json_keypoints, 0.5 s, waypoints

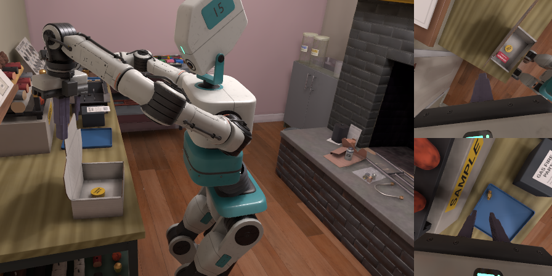R 596 -432 935, 12 0 -99, -91 -40 -12, 38. L 531 215 1150, 9 -1 -100, -73 -68 -6, 0. Base. Camera 378 1107 1559, -25 -87 -43, -97 24 7
{"right": {"points": [581.3, -432.4, 1053.8, 622.6, -420.3, 938.1, 569.9, -443.7, 931.4]}, "left": {"points": [520.0, 216.1, 1270.0, 523.8, 208.7, 1149.8, 538.4, 222.3, 1151.1]}, "base": [0.0, 0.0, 0.000]}

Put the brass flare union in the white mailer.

{"right": {"points": [595.7, -486.6, 1017.7, 638.6, -476.5, 902.4, 584.9, -497.4, 895.2]}, "left": {"points": [519.9, 216.6, 1269.4, 523.5, 209.1, 1149.2, 538.2, 222.7, 1150.5]}, "base": [0.0, 0.0, -0.001]}
